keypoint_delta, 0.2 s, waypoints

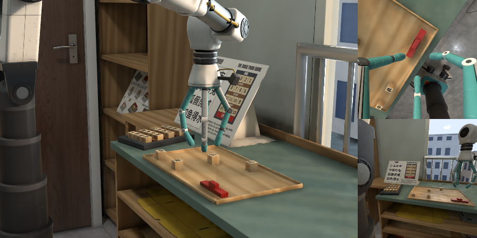R 64 360 1330, 0 100 0, -89 0 -46, 60, tips 0 -36 199, 32 18 199, -31 18 200. Base. Camera 1267, 0 22 98, 100 0 0

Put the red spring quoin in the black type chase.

R512522498492501495507501503t500504500i496498500m505497500 B500500500
